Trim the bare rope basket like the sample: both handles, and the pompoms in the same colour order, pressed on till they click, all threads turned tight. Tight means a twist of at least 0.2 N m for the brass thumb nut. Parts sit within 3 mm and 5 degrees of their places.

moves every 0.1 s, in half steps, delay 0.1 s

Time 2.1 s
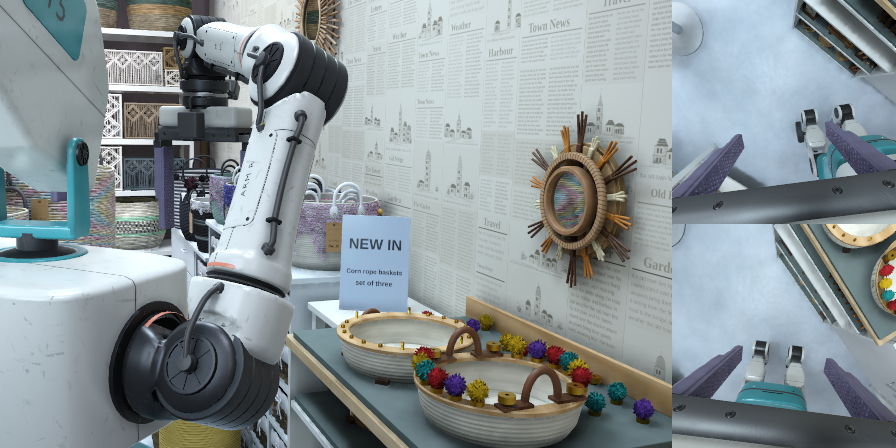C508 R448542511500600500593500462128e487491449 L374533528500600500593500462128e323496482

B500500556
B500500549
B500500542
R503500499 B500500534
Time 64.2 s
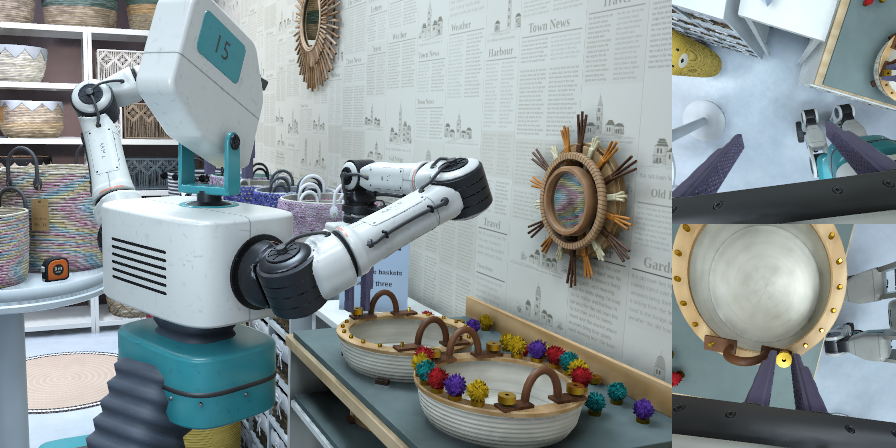C508 R512595605500600500402500483023e548525539 L440533655500600500570500429128e375496634

R500500500500608500500
R500500500500584500500
R500500500500558500500
R500500500500546500500
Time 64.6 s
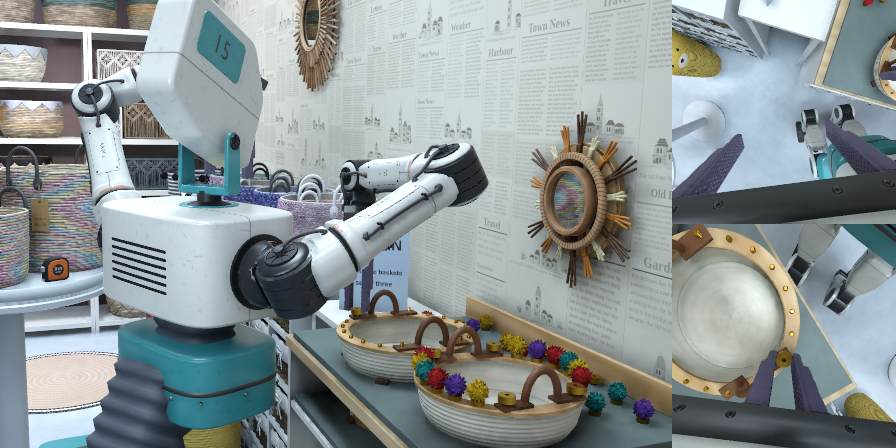C508 R512595605500600500411500546023e546521538 L440533655500600500570500429128e375496634

R500500500500546500500
R500500500500546500500e490484497
R500500500500544500500
R500500500500534500500
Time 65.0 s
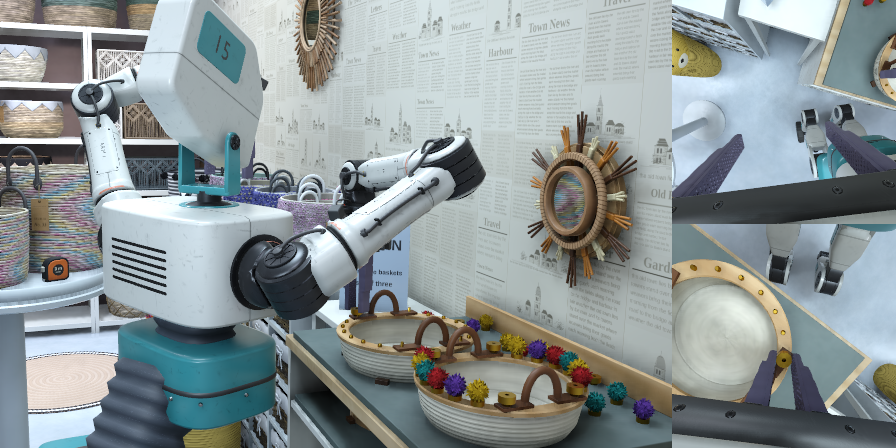C508 R512595605500600500431500573023e545518538 L440533655500600500570500429128e375496634

R500500500500522500500
R500500500500496500500
hold
hold
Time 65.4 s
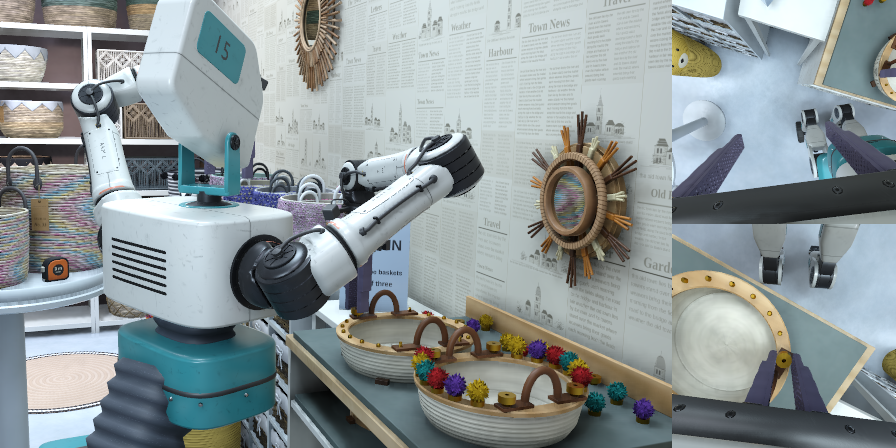C508 R511595605500600500434500575023e545518538 L440533655500600500570500429128e375496634

hold
hold
R500500500500526500500
R500500500500556500500
R500500500499572502500
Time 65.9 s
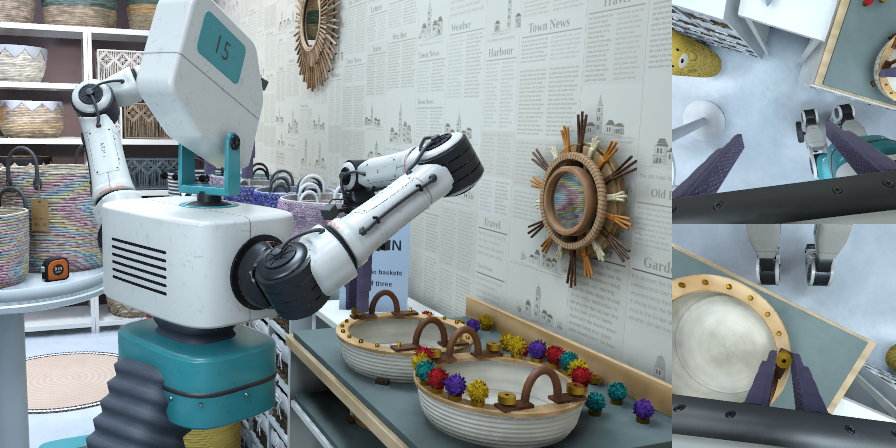C508 R512595605500600500450500587024e544517538 L440533655500600500570500429128e375496634

R500500500499576502500
R501500498498570499500
R501500498498560499500
R501500498500538500500e487484498
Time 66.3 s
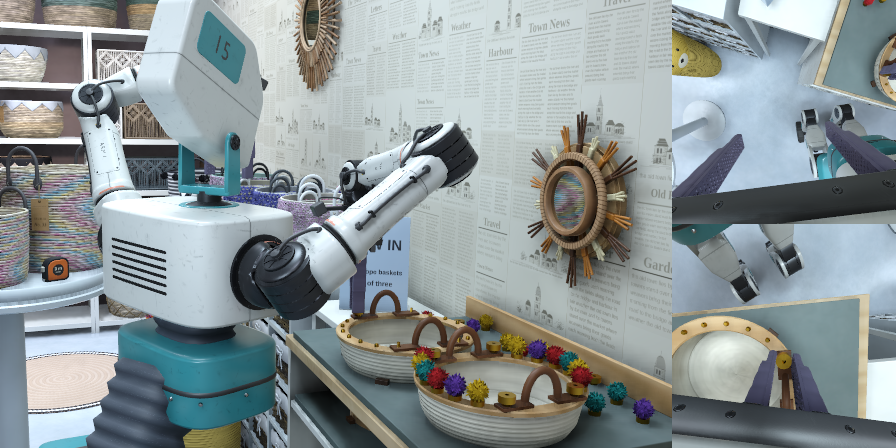C508 R512595605500600500499500600024e541513537 L440533656500600500570500429128e375496634

R499500497
hold
hold
R500500500500500500500
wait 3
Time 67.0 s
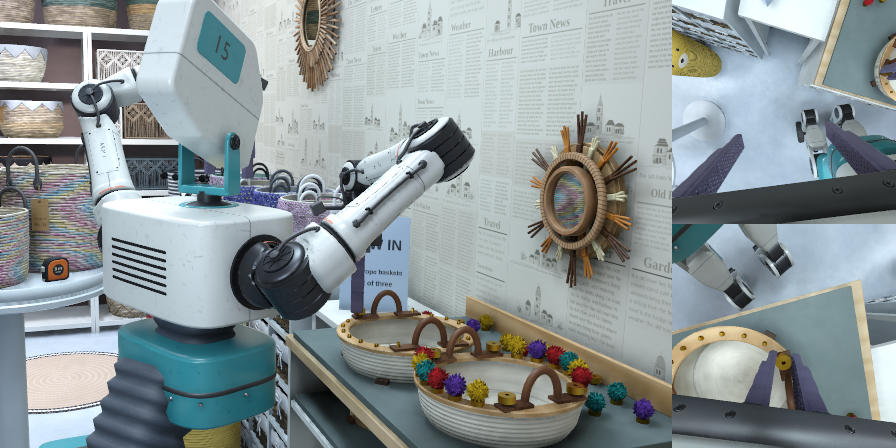C508 R512595605500600501506499600024e540512537 L440533655500600500570500429128e375496634

R500500500500500500510
R500500500500500500506
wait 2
R500498500
R506474501498500499500
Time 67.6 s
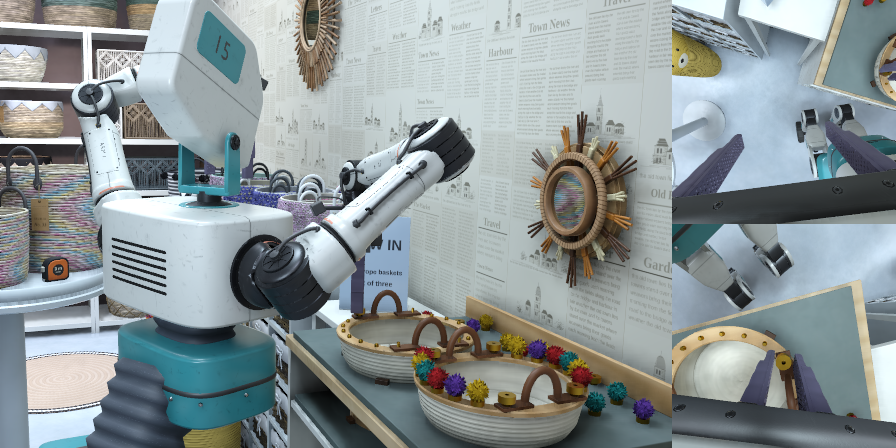C508 R512595605500600501506499600030e540512537 L440533655500600500570500429128e375496634

R513446506498498499500
R530440521499470502500
R551448536499436506500
R560466541498418508500
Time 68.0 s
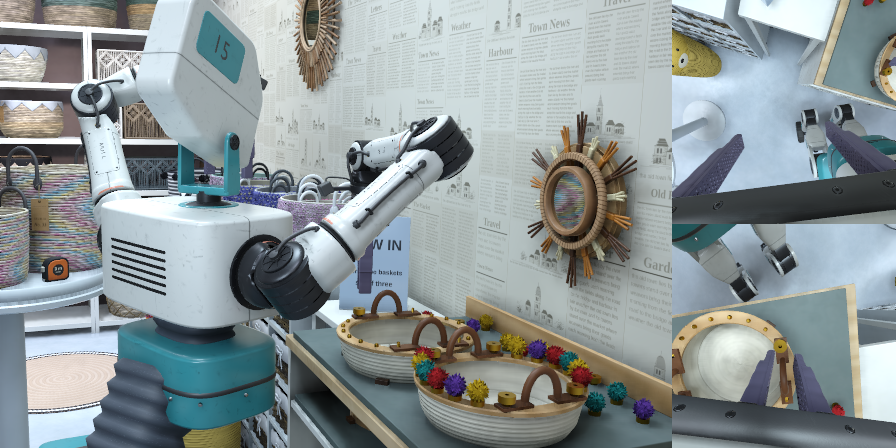C508 R518583610498600500482500598030e541513538 L440533655500600500570500429128e375496634

R557484539497414505500
R550496538497414505500
R548502534496412505500
R547508532496412503500
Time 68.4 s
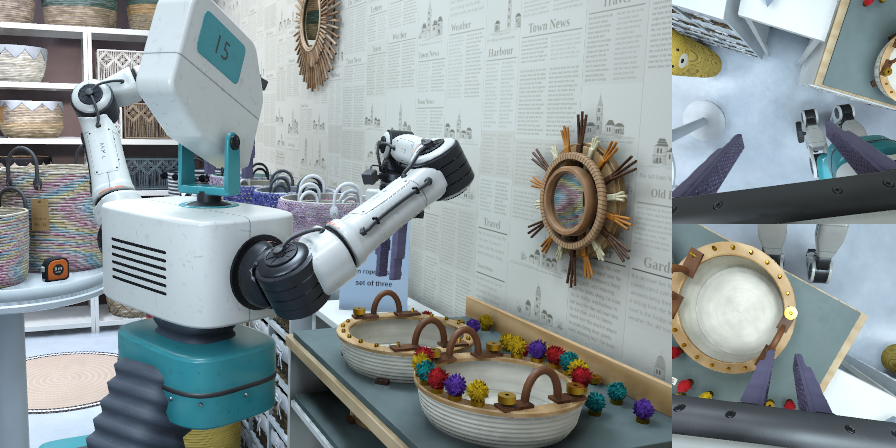C508 R530581618494600494425500566030e542522548 L440533655500600500570500429128e375496634

R544510533495412502500
R542510532495412502500
R541512529495414502500
R542514527494414499500
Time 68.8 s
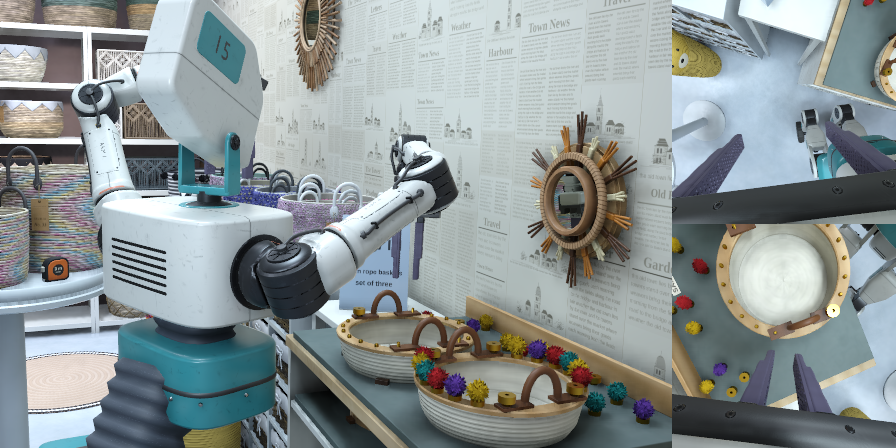C508 R540583625498599487400499506030e537529560 L440533656500600500570500429128e375496634

R541516529495412497500
R541518531495412496500
R543522530494412495500
R545524531494412495500
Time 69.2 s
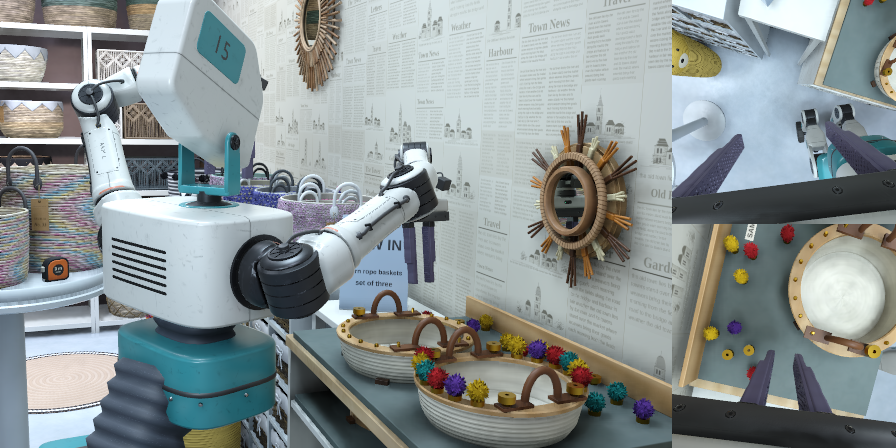C508 R549587631510598485418500442030e530534569 L440533655500600500570500429128e375496634

R544528533496412494500
R546534534499414493500
R546542534499414493500
R538546527498428495500
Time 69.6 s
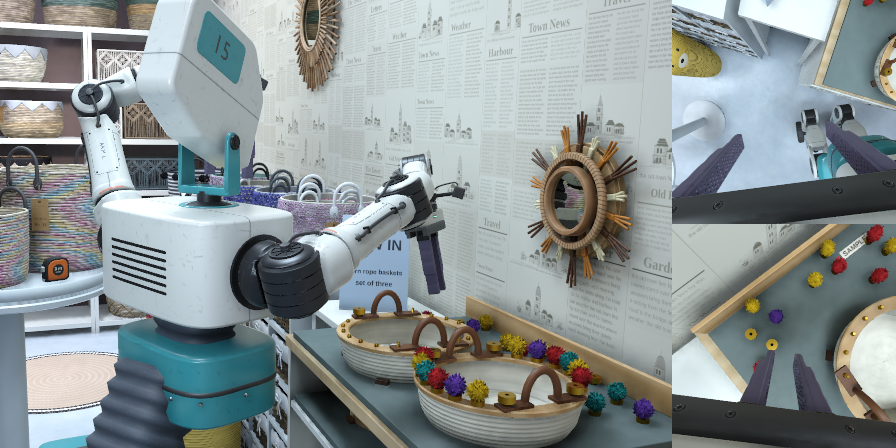C508 R559595639523597493471500404030e531538569 L440533655500600500570500429128e375496634

R524544519498448495500e520510487
R513528509499470497500
R503510504
hold
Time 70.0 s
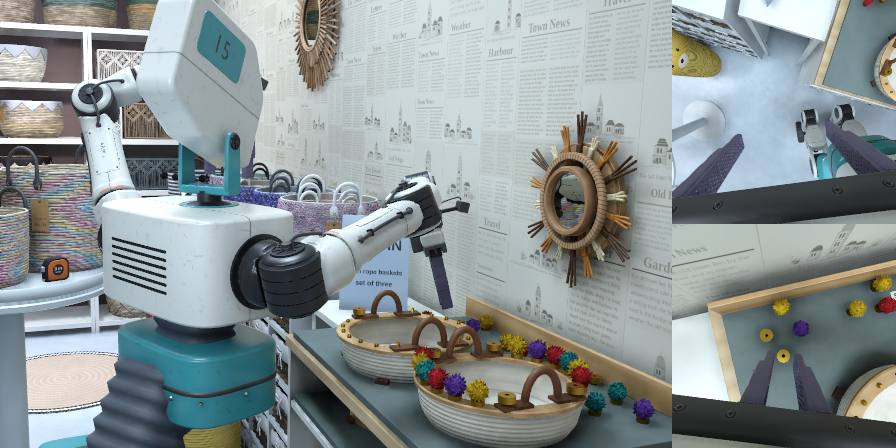C508 R562601641526597499497499400030e534540568 L440533655500600500570500429128e375496634

hold
R503514499500500500507
R503530499
R500538500
